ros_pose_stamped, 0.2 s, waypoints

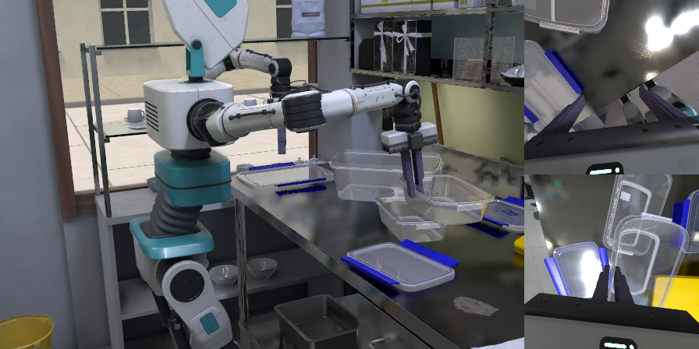R 497 -478 167, 16 -2 -99, 97 -18 16, 12. L 380 90 194, 1 0 -100, -42 -91 0, 128. Camera -395 -1659 592, 36 90 -25, 93 -38 -3
right_pose: {position: {x: 0.4968, y: -0.4778, z: 0.1670}, orientation: {x: 0.766, y: 0.637, z: 0.054, w: 0.059}}
right_gripper: {position: 0.0119}
left_pose: {position: {x: 0.3800, y: 0.0901, z: 0.1936}, orientation: {x: -0.976, y: 0.218, z: -0.003, w: 0.002}}
left_gripper: {position: 0.1280}

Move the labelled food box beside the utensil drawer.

right_pose: {position: {x: 0.5139, y: -0.5283, z: 0.1670}, orientation: {x: 0.746, y: 0.660, z: 0.056, w: 0.063}}
right_gripper: {position: 0.0004}
left_pose: {position: {x: 0.3800, y: 0.0901, z: 0.1938}, orientation: {x: -0.976, y: 0.218, z: -0.003, w: 0.002}}
